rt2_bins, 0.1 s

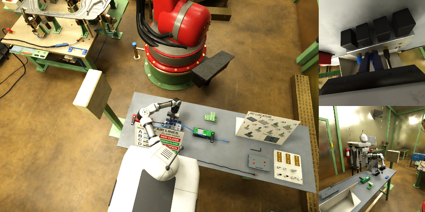R 599 -3 65, -71 8 -70, -11 -99 0, 13. Base. Camera 104 -23 1615, 38 10 -92, 21 -98 -2

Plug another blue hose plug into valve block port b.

0 128 128 128 128 128 128 194 128 128 128
